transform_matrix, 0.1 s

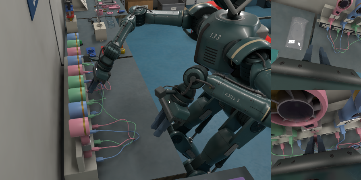R 617 -89 105, 52 0 -85, 0 -100 0, 11. L 436 351 220, 52 0 -86, 0 -100 0, 23. Base. Camera 627 926 791, -17 -80 -57, -98 22 -1
right matrix: 0.852 0.003 0.523 0.617 0.002 -1.000 0.002 -0.089 0.523 -0.001 -0.852 0.105; gripper: 0.011
left matrix: 0.857 -0.004 0.516 0.436 -0.004 -1.000 -0.001 0.351 0.516 -0.001 -0.857 0.220; gripper: 0.023
base: 0.000 0.000 0.000

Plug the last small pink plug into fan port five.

right matrix: 0.851 0.002 0.524 0.626 0.001 -1.000 0.002 -0.090 0.524 -0.001 -0.851 0.104; gripper: 0.002
